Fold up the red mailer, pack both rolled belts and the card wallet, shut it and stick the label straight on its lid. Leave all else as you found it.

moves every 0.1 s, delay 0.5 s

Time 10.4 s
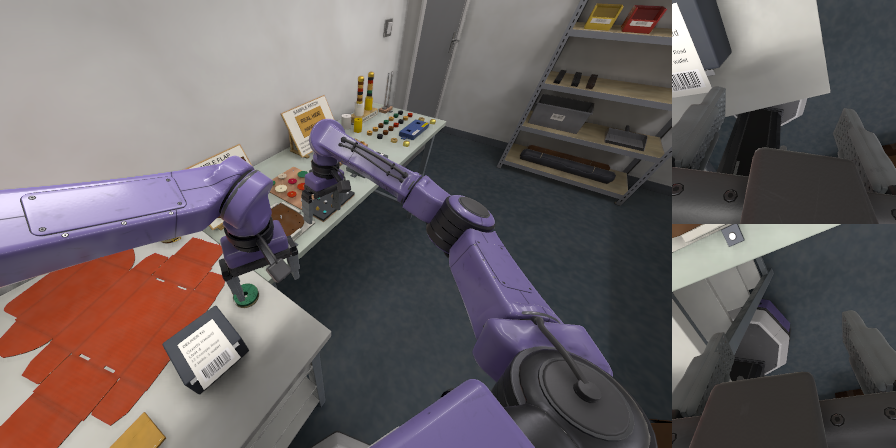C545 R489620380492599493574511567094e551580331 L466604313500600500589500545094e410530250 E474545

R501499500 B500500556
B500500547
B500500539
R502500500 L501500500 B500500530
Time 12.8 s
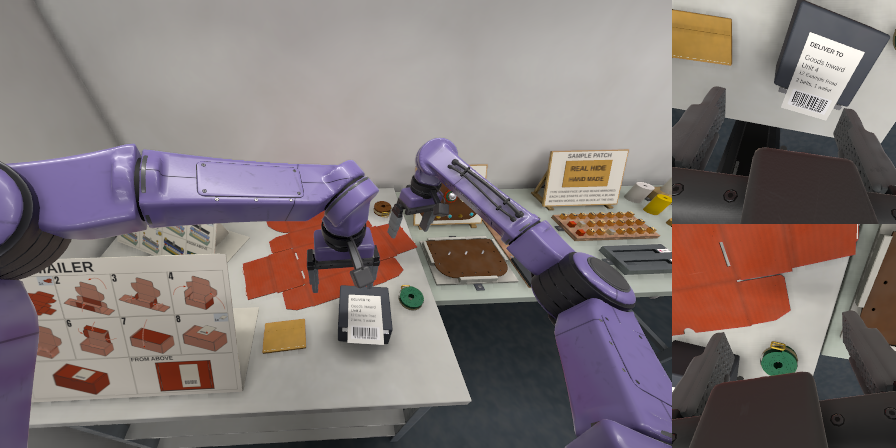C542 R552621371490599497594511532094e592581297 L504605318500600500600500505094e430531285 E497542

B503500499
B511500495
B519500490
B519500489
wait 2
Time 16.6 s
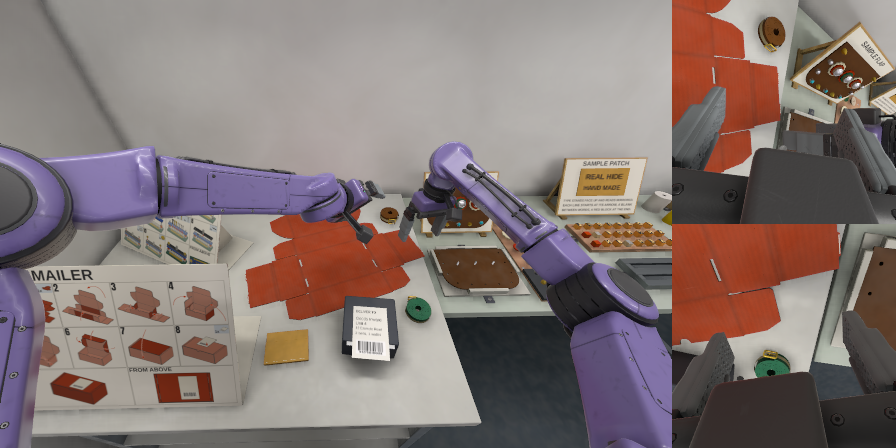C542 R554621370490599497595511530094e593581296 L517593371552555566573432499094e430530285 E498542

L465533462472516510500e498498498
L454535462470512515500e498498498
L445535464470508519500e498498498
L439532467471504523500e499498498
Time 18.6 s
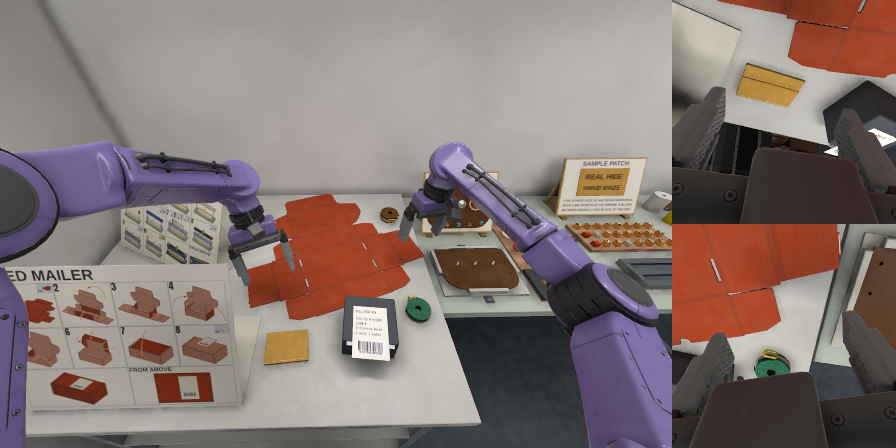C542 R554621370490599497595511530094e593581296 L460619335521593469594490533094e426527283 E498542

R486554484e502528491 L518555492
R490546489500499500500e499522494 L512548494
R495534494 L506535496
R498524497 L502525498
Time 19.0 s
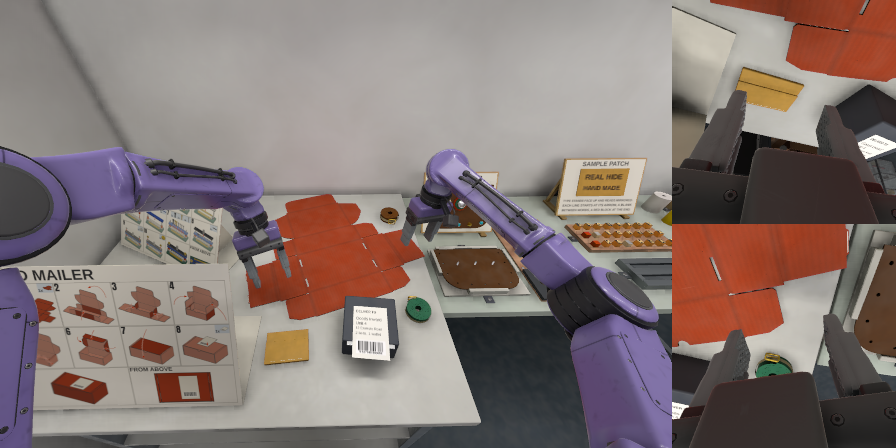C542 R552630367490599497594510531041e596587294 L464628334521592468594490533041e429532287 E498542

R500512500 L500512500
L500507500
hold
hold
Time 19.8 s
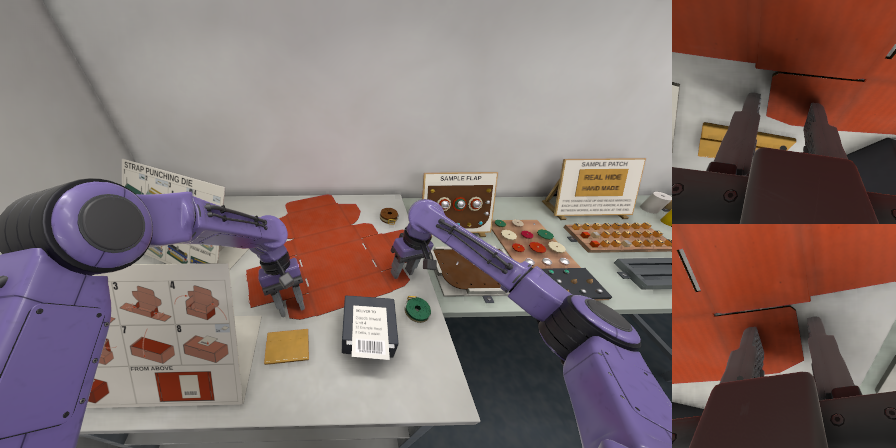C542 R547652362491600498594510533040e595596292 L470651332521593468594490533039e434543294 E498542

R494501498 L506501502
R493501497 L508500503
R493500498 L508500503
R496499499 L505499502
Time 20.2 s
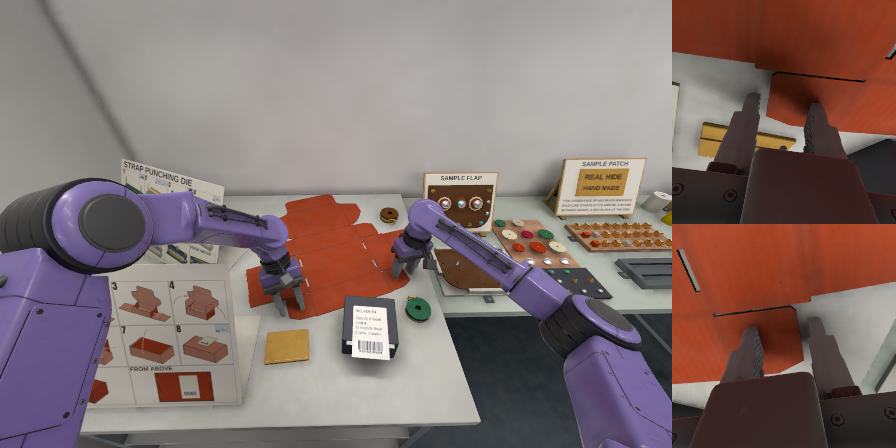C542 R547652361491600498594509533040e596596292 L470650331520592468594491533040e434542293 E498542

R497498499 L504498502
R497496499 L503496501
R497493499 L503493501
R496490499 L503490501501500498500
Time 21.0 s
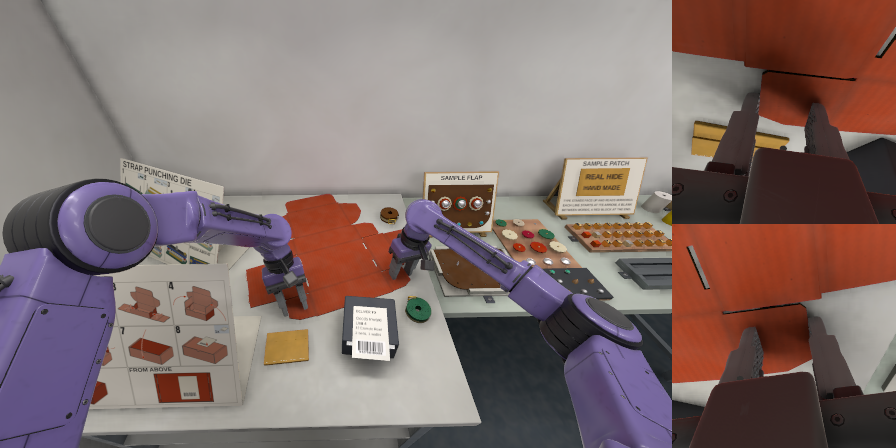C542 R545651360491600497594509533041e596595291 L472650331520592467594491533041e435542293 E498542

R486482496495500513500e501499499 L512481505505500486500
R484485495495500515500 L515484506506499484500
R480489494494500516500 L519487507505499483500
R477493492494499516500 L523491508505500484500
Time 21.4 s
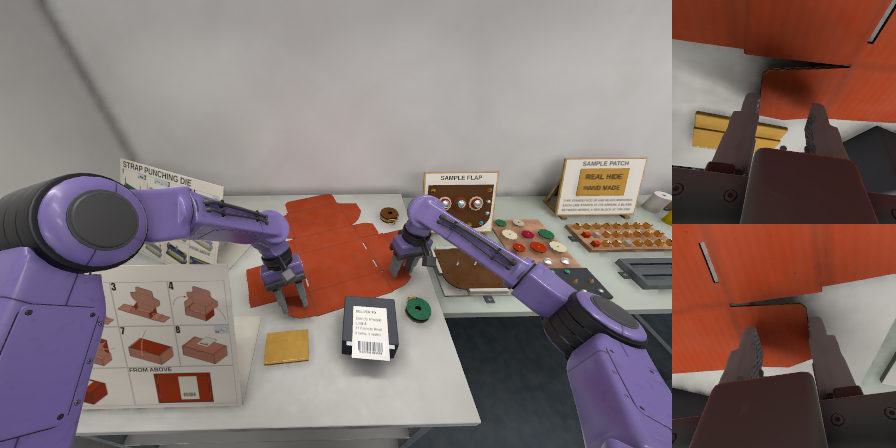C542 R544646360487599496594514533041e596594291 L473646332524592469594487533041e432539291 E498542

R474498491494499515500 L527495510504500485500
R472504491494499514500 L530500511504500486500
R470510490494499513500 L533506512504500487500
R470515490494499512500e495517497 L534513512503500488500
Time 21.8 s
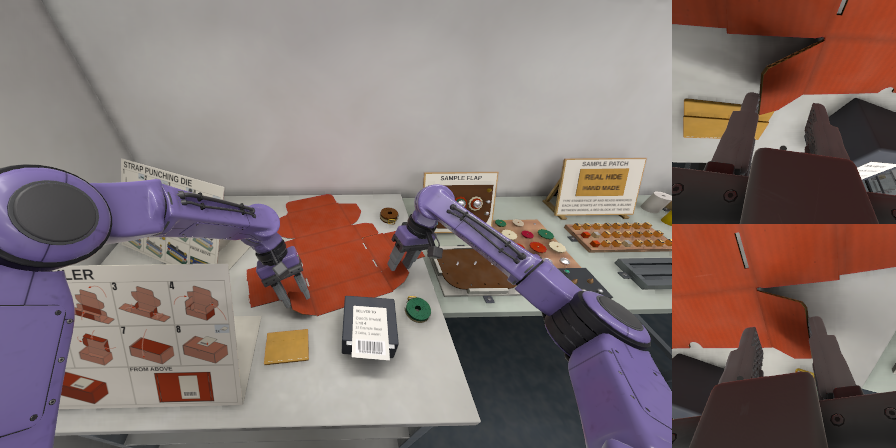C542 R541639360473596491591528532041e597593292 L476639333538589475590471532041e425537290 E498542

R473523491495500509500e494519498 L534521512501501491500
R477529492e494519497 L530529511
R482533494 L523534508
R481520497 L518526508
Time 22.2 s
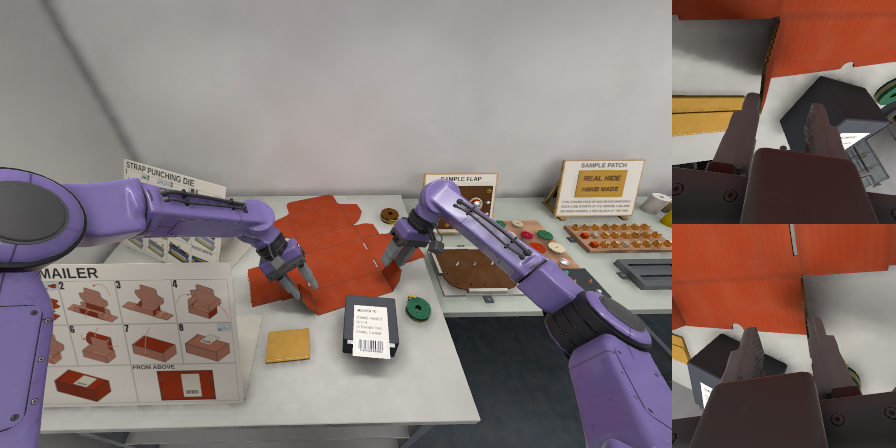C542 R534634358458590487585544530039e597594294 L483633337551584480585456530039e421539292 E498542

R486515495 L510515503501499499500
R490512495 L506512500
R495509497 L504509500
hold
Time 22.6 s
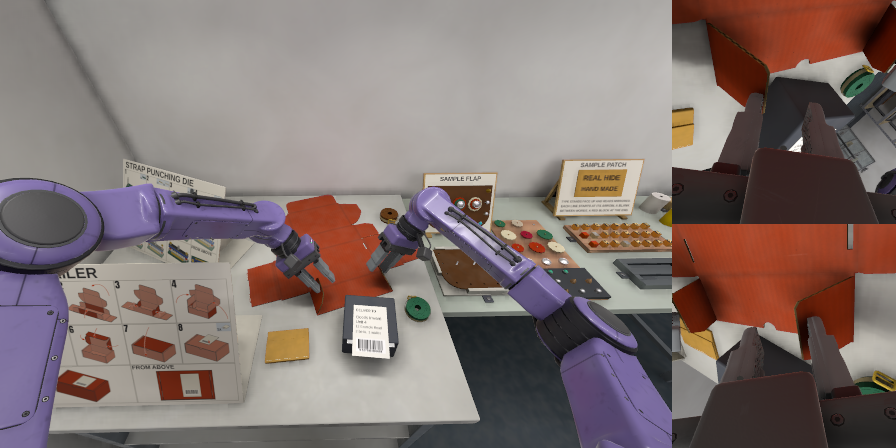C542 R523640353450585483580553528040e594599291 L493638339558579481581448528039e424547294 E498542

L502502501
hold
R501500500
hold
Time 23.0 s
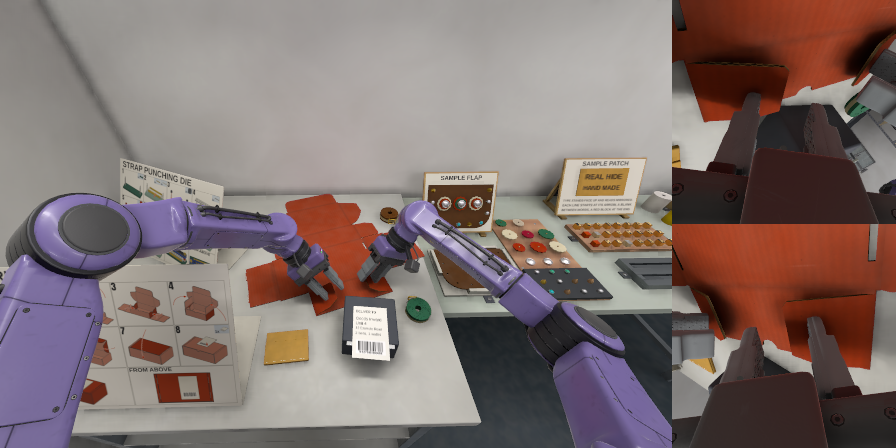C542 R518646351450585483580553528040e593601291 L498645341559579482580447528040e427551296 E498542

hold
hold
hold
hold
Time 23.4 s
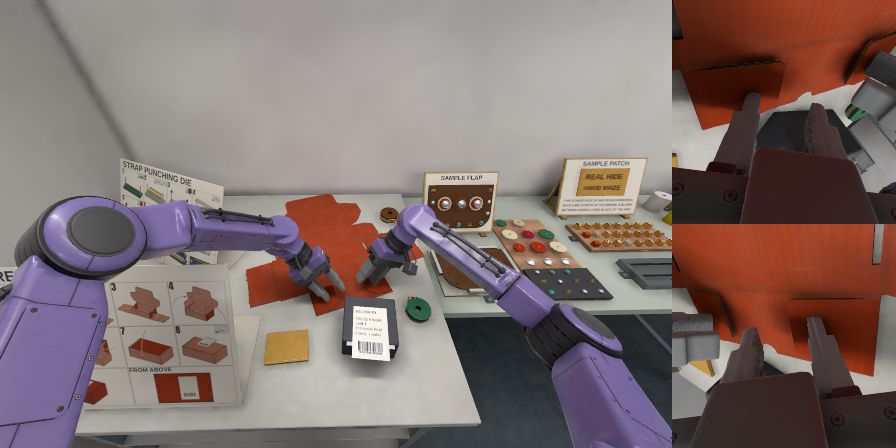C542 R518646351450585483580553528040e593602291 L498645340559579482580447528040e427551296 E498542

hold
R500500500 L499500500
R503495501 L497495499
R507489502500499499500 L493489498499500501500
R513483505502500494500e503490503 L488483496498500506500
R517482506504500489500e503486504 L483482494496500511500
R521485508506500484500e502484505 L480485492494501516500
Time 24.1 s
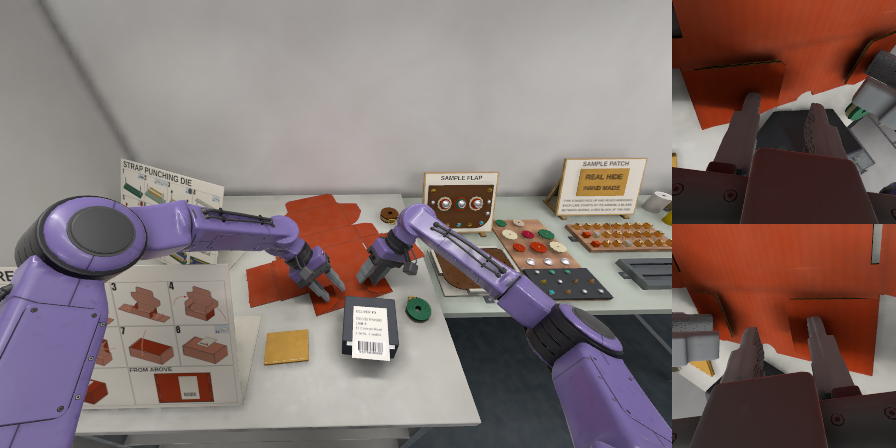C542 R519646351450585483580553528040e593602291 L498645340559579482580447528039e427551296 E498542

R524490508507500481500e502483505 L477490492493501519500
R524497509507500481500 L476497492493500519500
R523503508506500482500 L477500493495500518500
R516508506506500483500 L482496496502499517500
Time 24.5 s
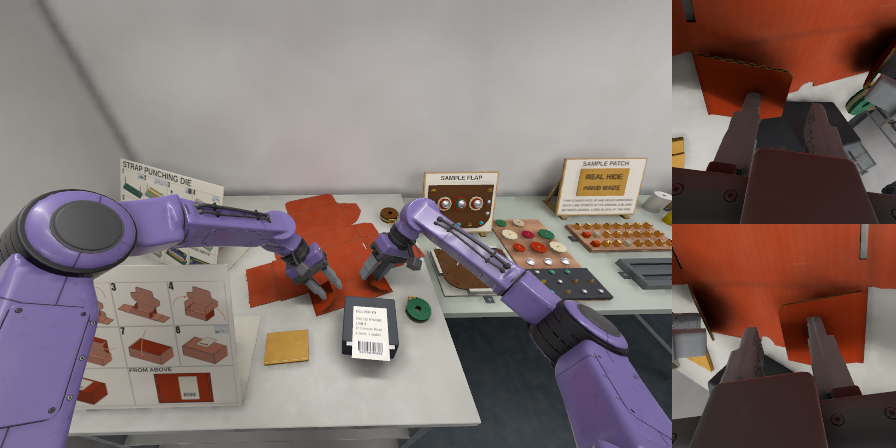C542 R523641353457589485584546530040e594599291 L493639339552583479584455530040e427545294 E498542

R509512503506500484500 L487487499509499517500
R504515501506500484500 L490480501514498517500
R503514500505500485500e491502504 L491477501515498518500
R502509500504500490500 L491477502515498518500
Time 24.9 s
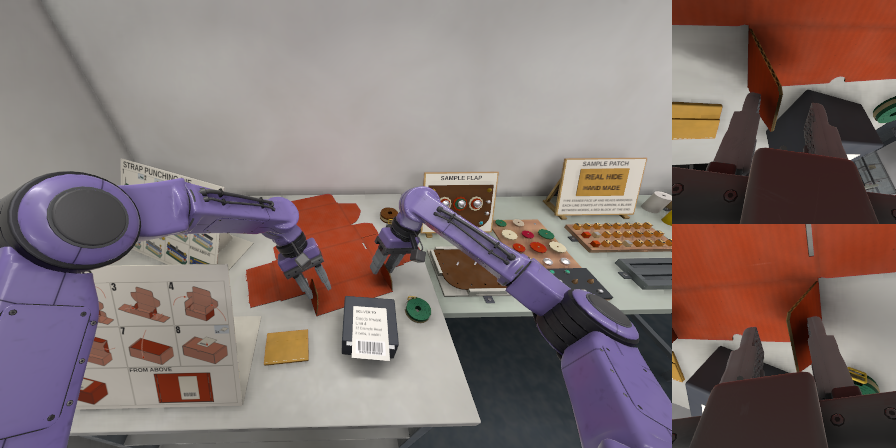C542 R531639355476597492591525532040e594593293 L486638336535590473591474532040e434539292 E498542

L492479503514498516500
L494485502510498511500
hold
hold
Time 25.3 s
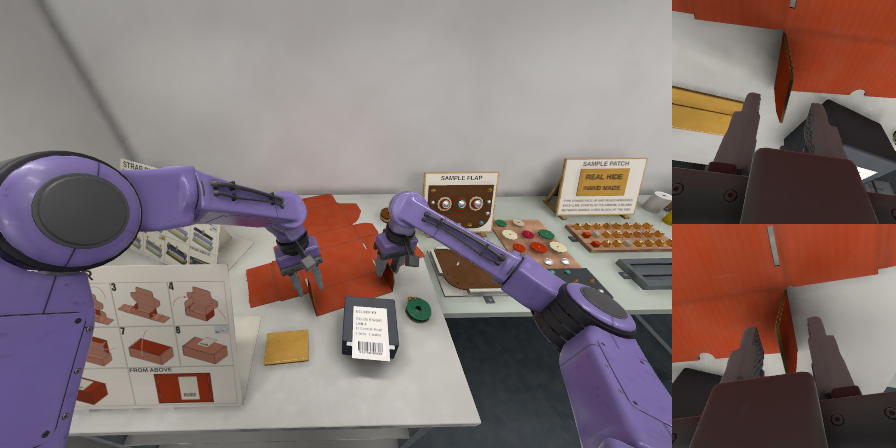C542 R534644356496600499594505533040e592592295 L482632336515598486594490532040e443528284 E498542

hold
hold
hold
L501500499
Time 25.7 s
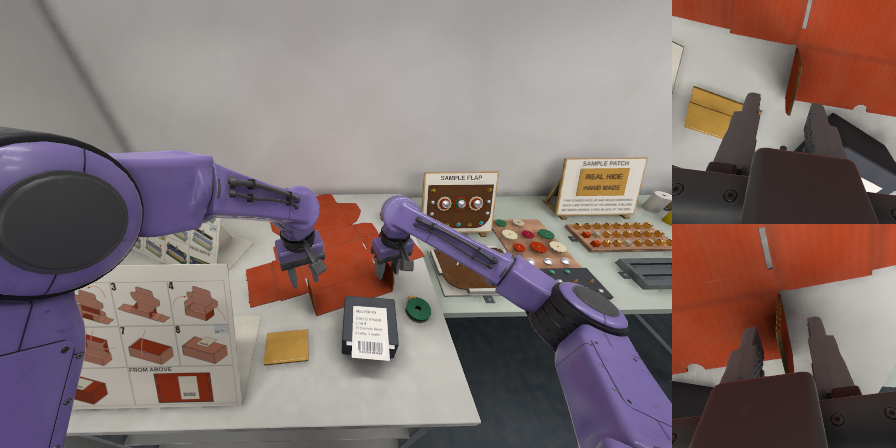C542 R534645356500600501594500533040e591592295 L479626337500600500594500534040e452521275 E498542

R500500500 L501500499
hold
hold
hold
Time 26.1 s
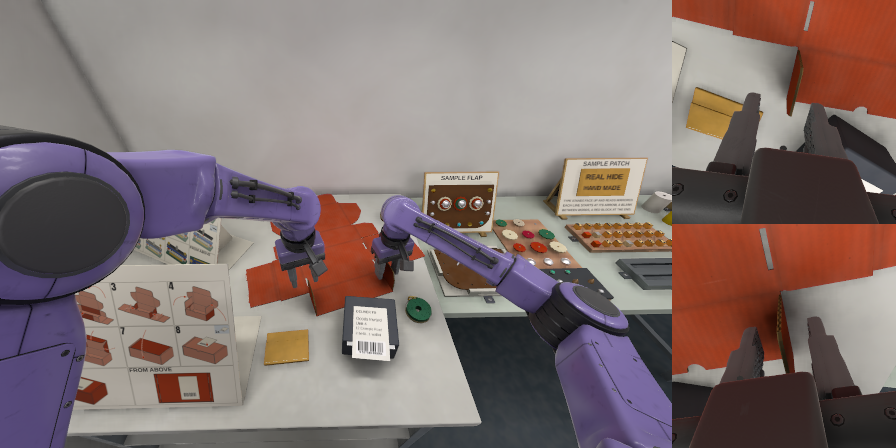C542 R534645356499600501594500533040e591592295 L479626337500600500594500534040e452521275 E498542

R500500500500500499460 L493498515503502500500
R501500501 L485497531505503500500
L476495548508504500500
L471496556509504500500
L470497561511504499500
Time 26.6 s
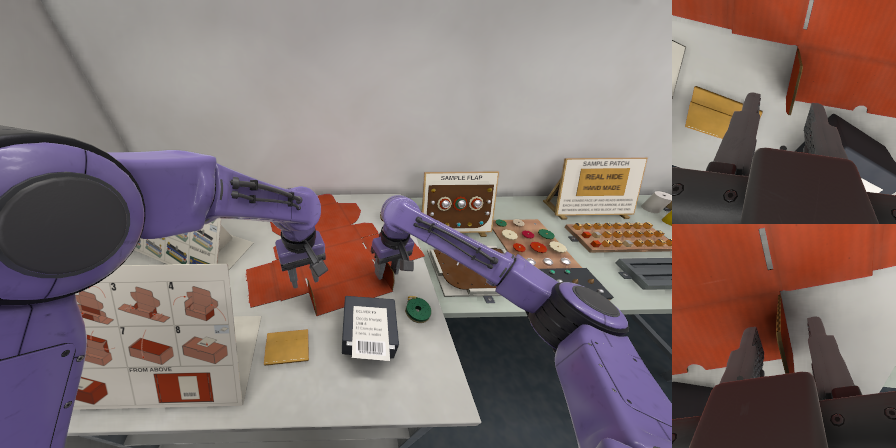C542 R534645356499600500594500533040e591592295 L480626337500600500594500534040e452521275 E498542

R499501499 L470501562511504499500
R498501495500502500500 L471513559512504499500
R496501491499505500500 L473526555512505500500
R493501485499509501500 L475538549512505500500
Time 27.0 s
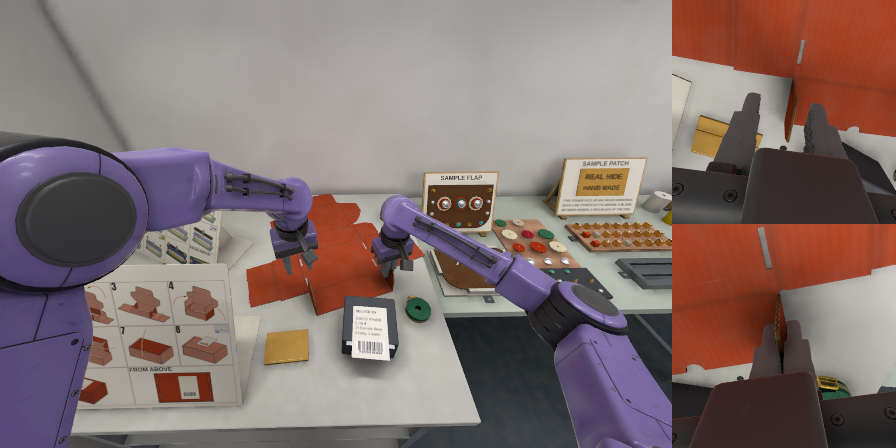C542 R534645357500600501594499533007e591592295 L473625351500600508596497529040e449525280 E498542

R491501481499512501500 L478543546512505500500
R491501481500511500500 L481541540511504500500
R492501485500509500500 L484535534509503500500
R495501491e501503499 L489522521506502500500
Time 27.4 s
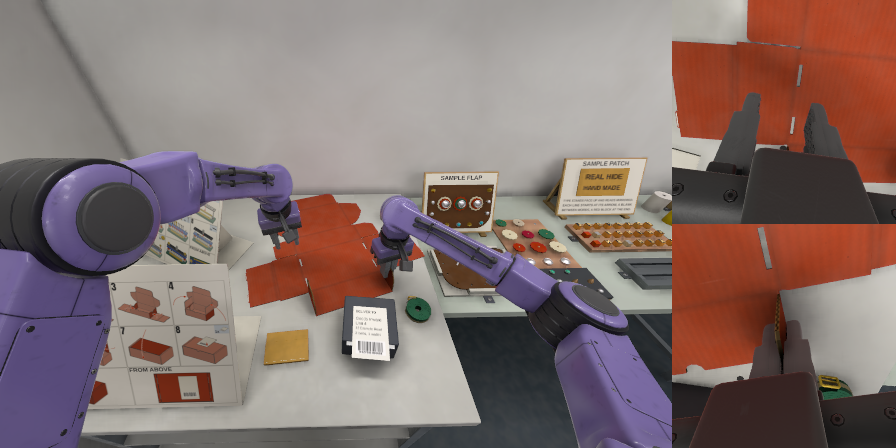C542 R533645355501600501595499531007e592592295 L462629372502598520597493524040e443535289 E498542

L495511510
hold
hold
hold
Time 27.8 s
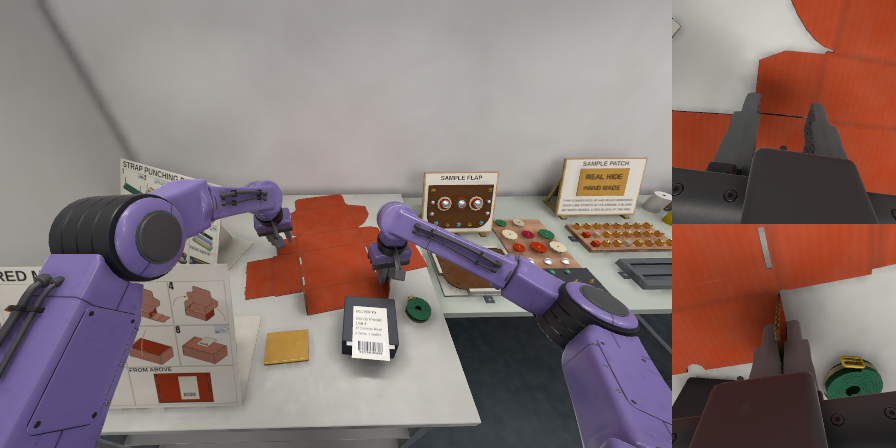C542 R530645349500600501598499519007e594591294 L455643387504595532598490517040e440551296 E498542

R500501499500500500534
hold
R500500500
hold
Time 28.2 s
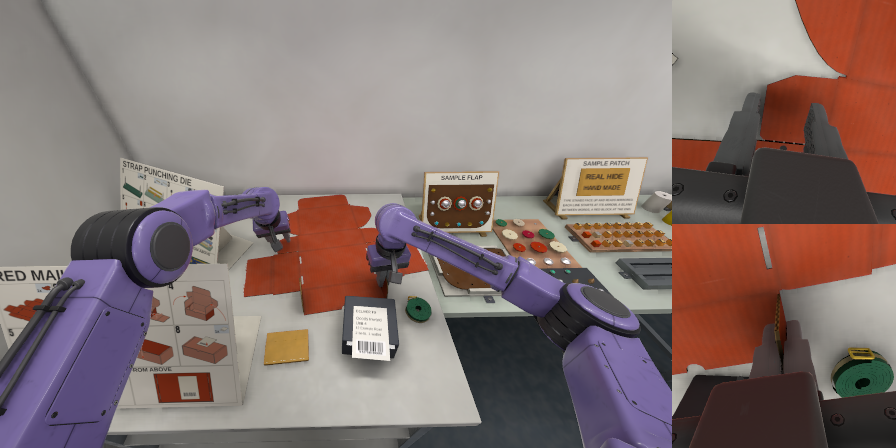C542 R530645348500600500599500517007e594592294 L454645389504594534598490516040e439554298 E498542

R499499504
R497498521505500502500
R496497541509500504500e487502506
R499495558514501505500e484505506
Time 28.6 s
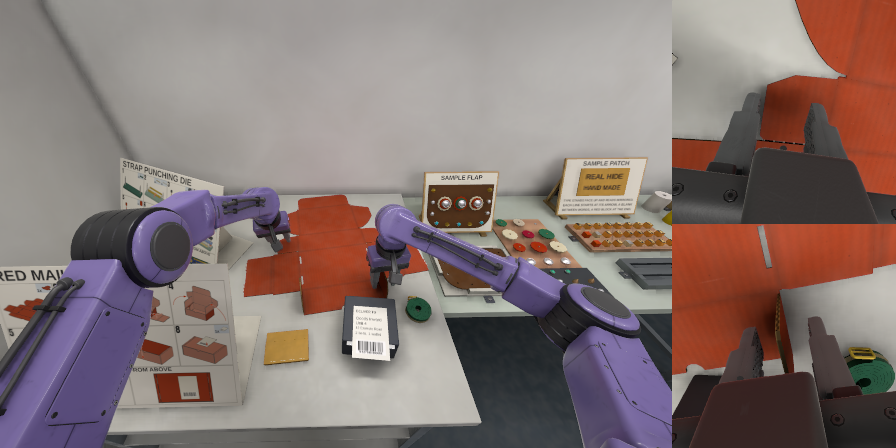C542 R530645348500600500599500517041e594592293 L454645389504594535598490516040e439554297 E498542

R504494565515501506500e483506506
R511493568517501506500e486504505
R516492568517501507500e487501506
R517493567517501506500e485499506
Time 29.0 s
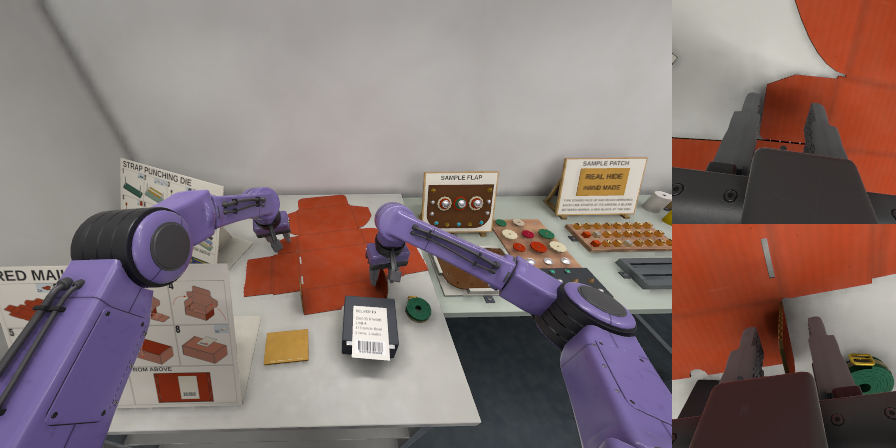C542 R529644357497600507599502517041e592592295 L454645389504594535598490516040e439554298 E498542

R514497564517501506500e481500507
R507505559516501506500e475501508
R500513552515501505500e470503507 L500502500
R496521535510500503500 L500510501
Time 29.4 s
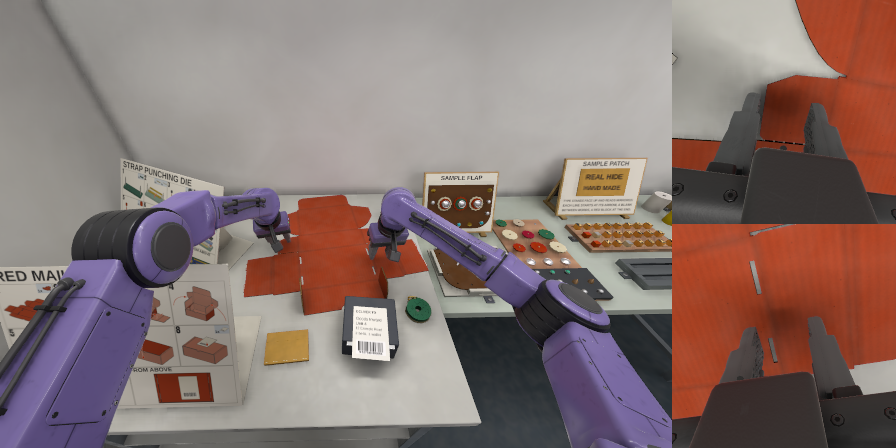C542 R533642381490596525599506516041e586593297 L454646389504594535598490516040e439554297 E498542

R496524517506500501500 L501519501
R498518504 L502517501
R498509500 L504509500
R496502499 L505501501
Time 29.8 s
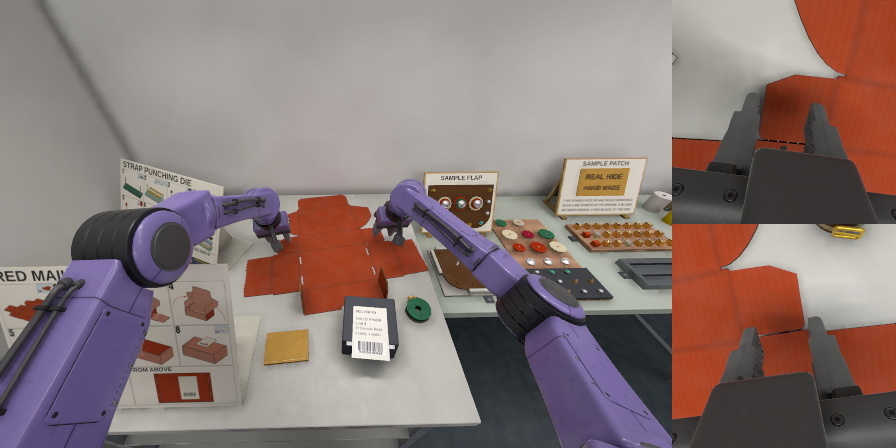C542 R535644399484590540598510516041e577593300 L454646389504594535598490516040e439554298 E498542

R494501499 L507501501
R493500499 L506500502
hold
R496498500 L503498501
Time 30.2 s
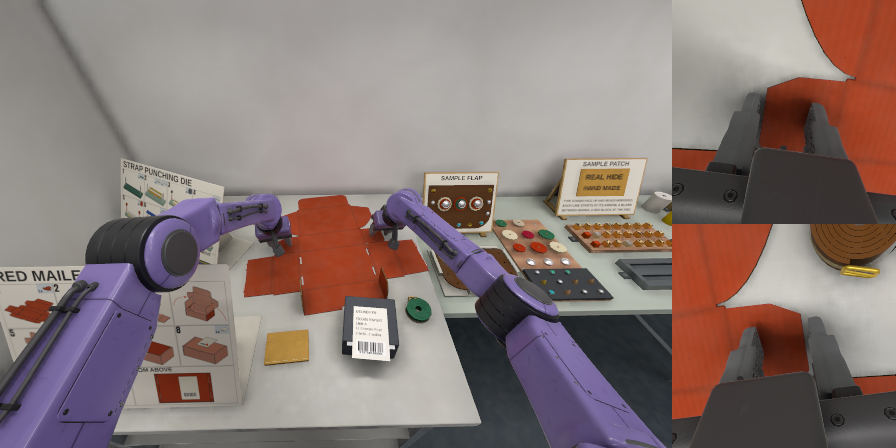C542 R534650404483588545598510517041e572595301 L455651390504594535598490516040e440558299 E498542

R496496500 L504496500
R496493500 L504493500
R495490499500500502500 L504491500501500498500
R494487499500500505500 L505488500501500496500
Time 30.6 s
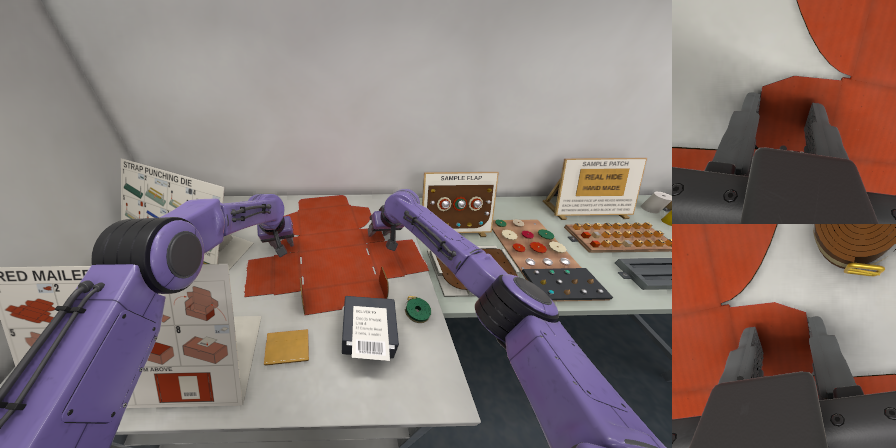C542 R533650403484588545598509517042e572595301 L456651390503594534598491516041e441559299 E498542

R493484499499499508500 L506485501501500493500
R491482498498499510500 L508481502502500490500
R488481498498499511500 L510481502502500488500
R485482498498500514500e503502499 L513482502502500486500
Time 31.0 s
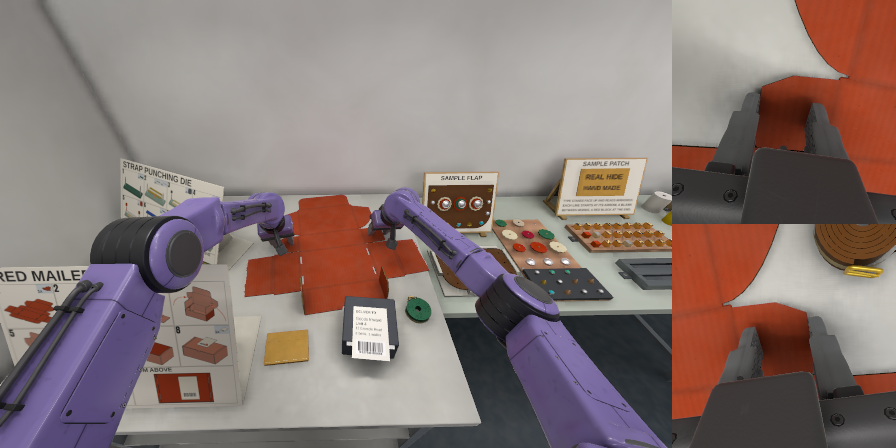C542 R533648403484588545598509516042e572594301 L456649390503594535598490516041e441557298 E498542

R483485497497500516500e501505499 L516485503502500484500
R479490497497500517500 L520489503503500483500
R475494496497499517500 L524492504503500483500
R471498496497499516500 L528497505502500485500
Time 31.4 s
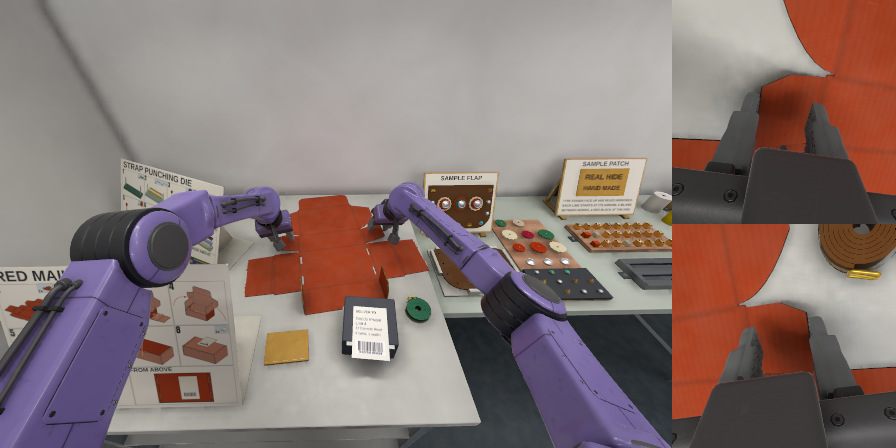C542 R531642403475587543597520516042e574593301 L458642391513592537597480516041e437553298 E498542

R469504495496499514500 L530503505501500486500
R468510495495499513500 L532509506500500487500
R468517495495499512500 L533515506500501487500
R470524496495499508500 L533523506499501491500
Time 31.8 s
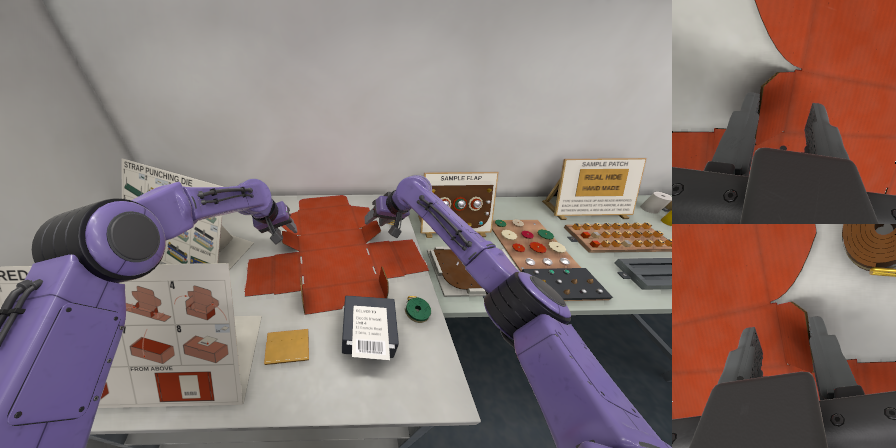C542 R526635403460581543592537516041e575594302 L463635393529587541591462515040e430551298 E498542

R474530496 L530530505
R481533498 L524535504
R481521500 L518529506
R486516497 L511516502
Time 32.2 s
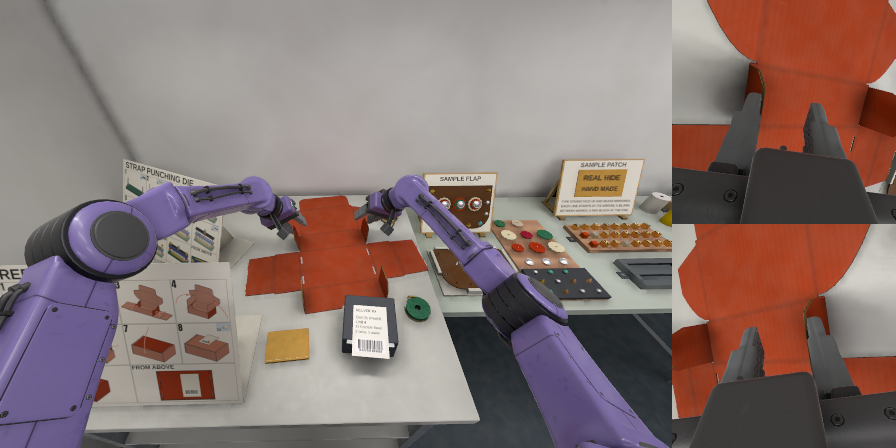C542 R515632402447574541584551516038e574595302 L473632395542580543585449514037e429554299 E498542

R491513496 L508512499
R496509498 L505508499
hold
hold
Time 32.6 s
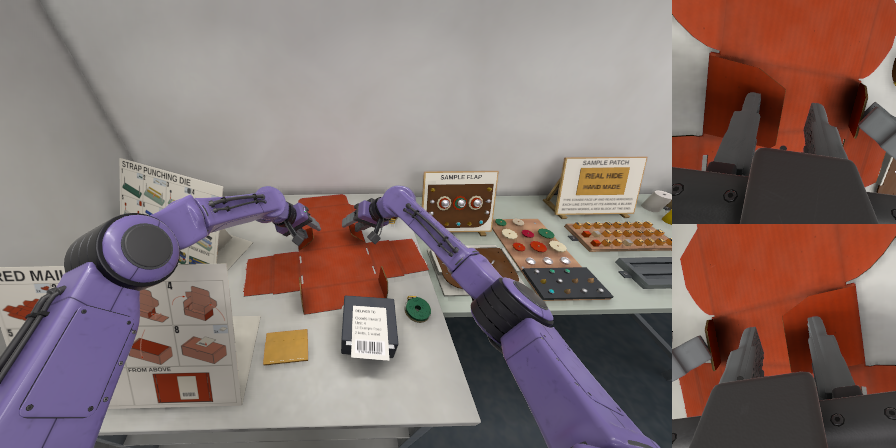C542 R508641399446575538584553515041e569597299 L481642394543580541584447514039e433561298 E498542

R500500500 L500501500
hold
hold
hold
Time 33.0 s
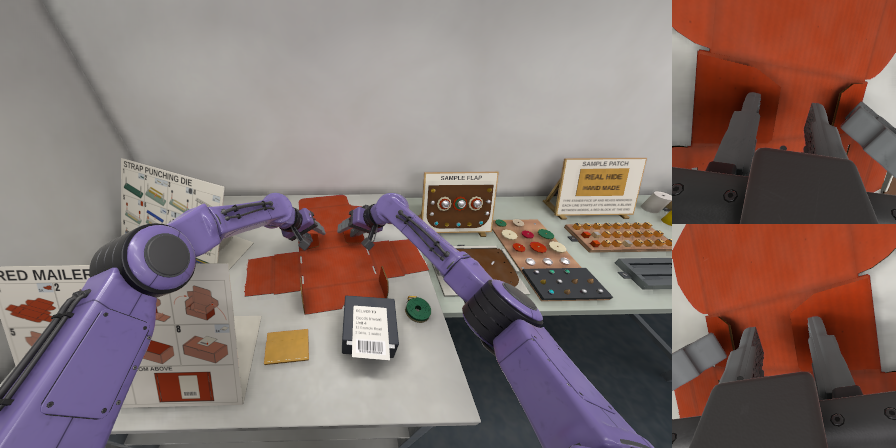C542 R506645399446575538584553515040e567598300 L483645394543580542584447514040e435565300 E498542

hold
L499500501
hold
hold
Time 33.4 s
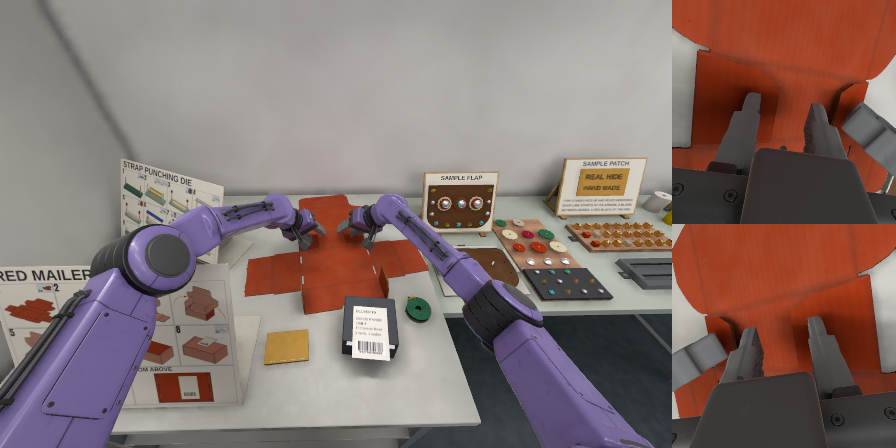C542 R506645399446575538584553515041e567598300 L483645394543580542584447514039e435565300 E498542

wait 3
L500501500
hold
hold
R500500500 L499500500
R503495501 L496495499
R507489501 L493489499
R513483502501500495500 L488483498499500505500
R517481502502500489500 L483482497498500512500
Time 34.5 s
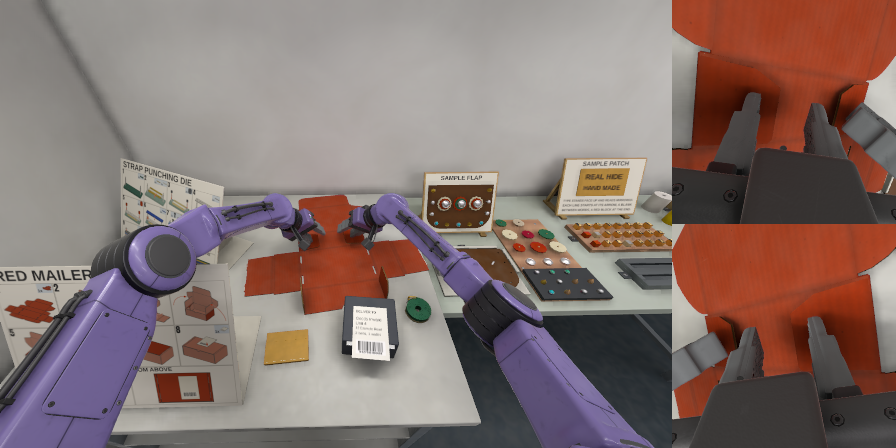C542 R506645399446575538584553515041e567598300 L483645395543580542584447514039e435565300 E498542

R521485503503500483500 L479484496497500518500
R525490504503500480500 L476490496496500520500
R525497505503500480500 L475496496496500520500
R524501501502500482500 L476501493496500518500
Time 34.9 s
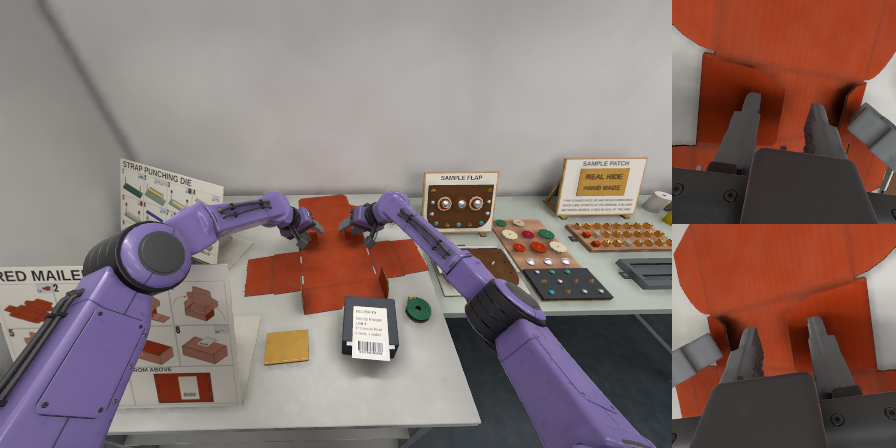C542 R509641399448576539585550515041e569597300 L480641394541581541585450514040e434562299 E498542

R520503483498500487500e519500496 L486503477496500512500e507479494
R518502463494499491500e533505492 L495502460494501507500
R520502456491498494500 L497501452493501503500
R526502462490498495500 L488501456493501502500
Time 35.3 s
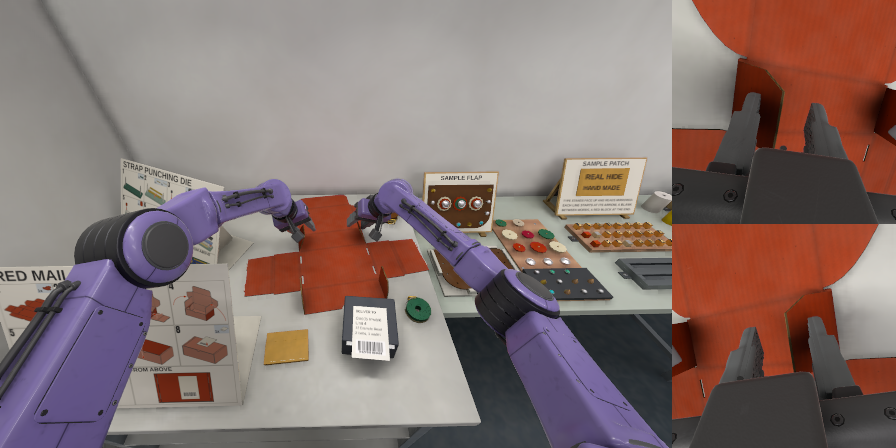C542 R517637401467585542595528517041e571591302 L471638393521590537595472516040e440555298 E498542

R539505476488498495500 L470504464492501502500
R552507487487498495500e517496495 L453507469491501502500
R563508494486498494500e512496496 L442508471490502502500
R566510494486498494500e508497497 L440509472490501502500
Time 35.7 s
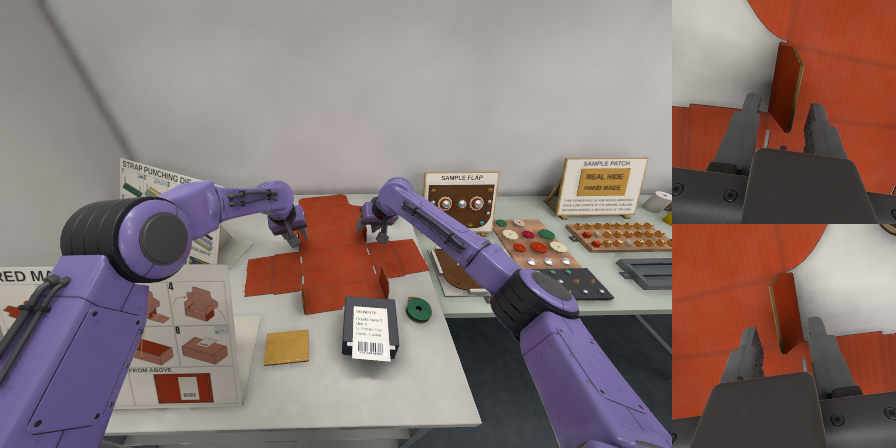C542 R523638391477590537597518516041e581591299 L469639382513594532597481516040e441545294 E498542

R562514494487498494500e502498500 L444514473491501502500
R554518495488498495500 L451518477492501502500
R535515497492498497500 L467516485494501501500
R516508499 L484508494
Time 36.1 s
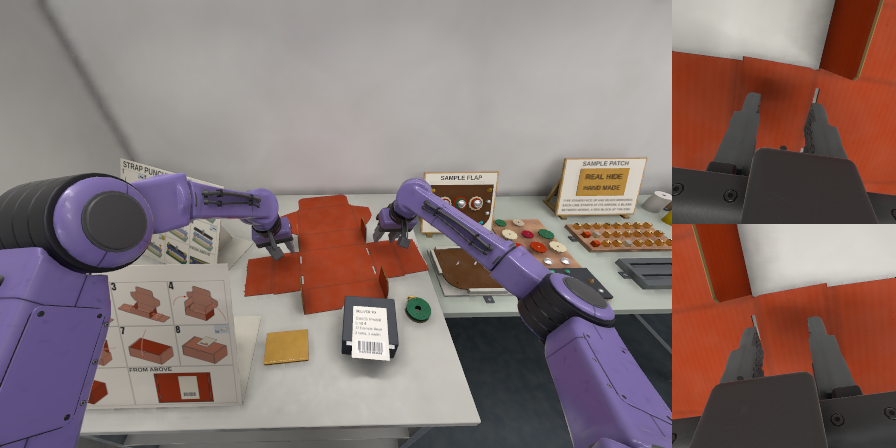C542 R540640384482596523598514516041e588590297 L455641370511597523597485517040e433538291 E498542

R503502499499500499500
hold
hold
hold
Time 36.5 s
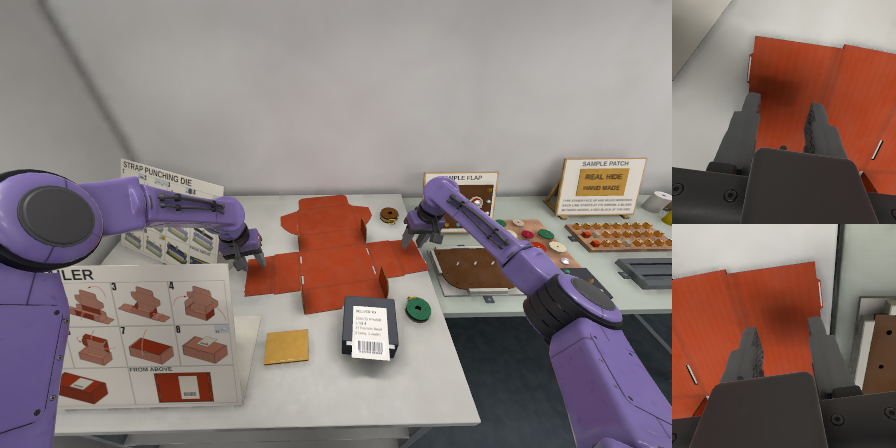C542 R561646383487599508598511517041e588589297 L436646361509599512598489517040e423539290 E498542

hold
R499500501
hold
hold
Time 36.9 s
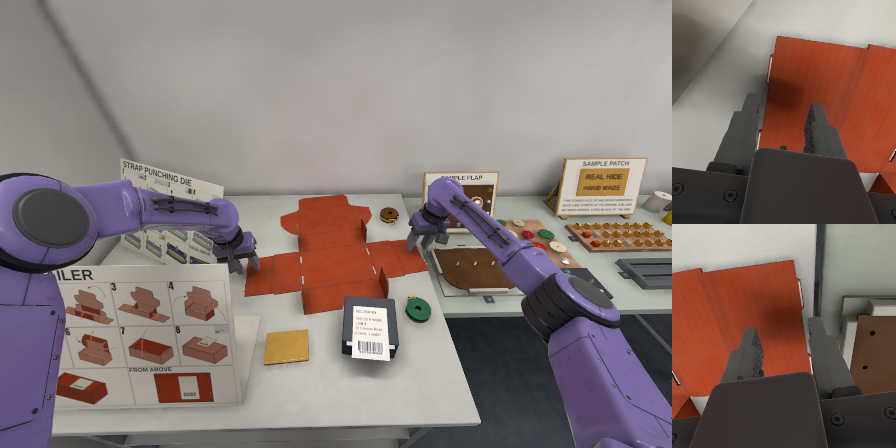C542 R561646383488599507598510517041e588589297 L436646361509599512598489517040e422539290 E498542

hold
R501502496 L502503496
R502505492 L504506492
R503512492 L504512492
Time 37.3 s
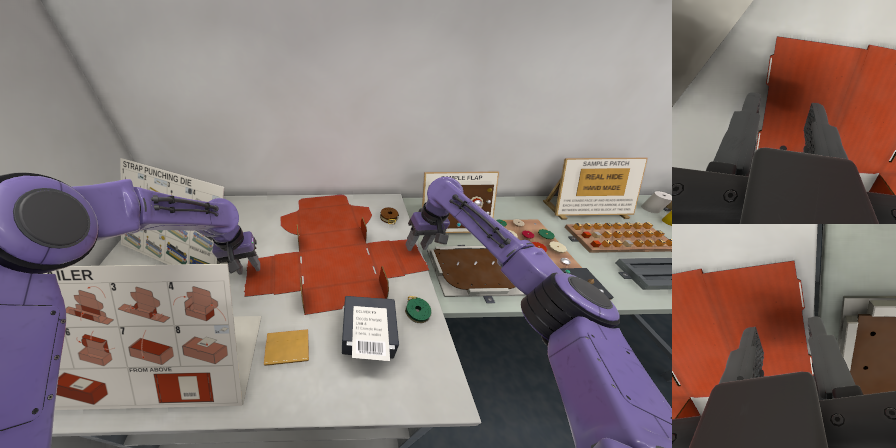C542 R561646383488599507598510517041e588589297 L436646361509599512598489517040e422539290 E498542

R502516496 L502516496
R499514499 L501514499
R496507500 L502508501
R494501499 L504501502
R493500499 L507501502
